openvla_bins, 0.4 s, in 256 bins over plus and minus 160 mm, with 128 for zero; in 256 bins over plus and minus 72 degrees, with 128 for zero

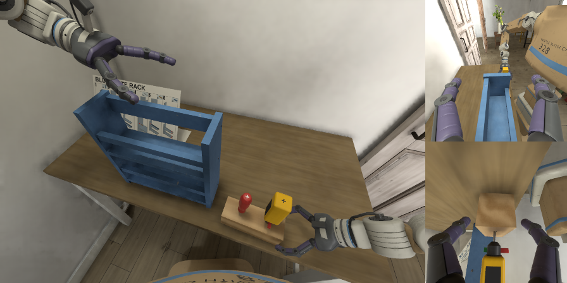R 212 266 526, -66 29 69, -35 70 -62, 94, tips 0 -56 146, 0 55 147. L -119 -130 343, 90 43 7, -30 72 -62, 126, tips 0 74 146, 0 -74 146. Base. Camera 634, 0 -66 -75

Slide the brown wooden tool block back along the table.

143 122 112 128 128 128 190 128 128 128 128 128 128 128 128 128 128 128 128 255 128 128 128 128 128 128 128 128 128
